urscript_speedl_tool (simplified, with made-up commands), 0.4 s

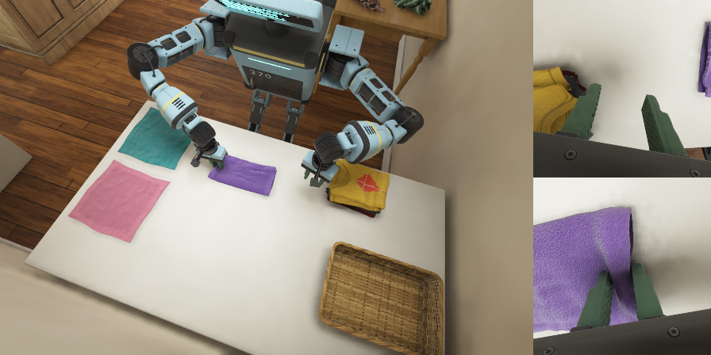R -158 954 551, 16 99 -5, -94 16 31, 22. L 211 823 426, -1 100 0, -81 -1 59, 45. Base. Camera 969, 4 88 46, 100 -5 0

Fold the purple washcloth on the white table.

right: speedl(in_tool([0.000, -0.012, 0.002, 0.21, 0.00, 0.00]), a=5)
right: rq_move(231)
left: speedl(in_tool([0.000, 0.000, 0.000, 0.00, 0.00, 0.00]), a=5)
left: rq_move(151)
set_base([0.000, 0.000, 0.000])
